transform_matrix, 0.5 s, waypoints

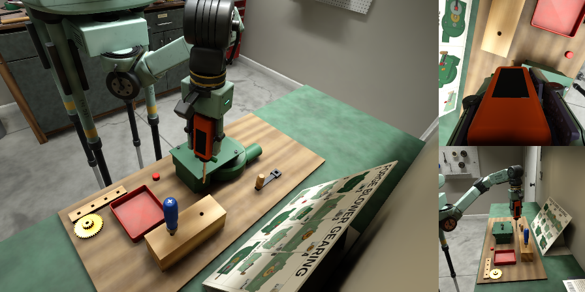R 696 -46 260, 1 1 -100, -96 -29 -2, 41. Camera 994 -318 623, -51 53 -68, 67 74 8
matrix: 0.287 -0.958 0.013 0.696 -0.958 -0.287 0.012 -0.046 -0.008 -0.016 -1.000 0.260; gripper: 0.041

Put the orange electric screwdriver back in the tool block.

matrix: 0.678 -0.735 0.007 0.745 -0.735 -0.678 0.011 -0.091 -0.003 -0.013 -1.000 0.246; gripper: 0.032
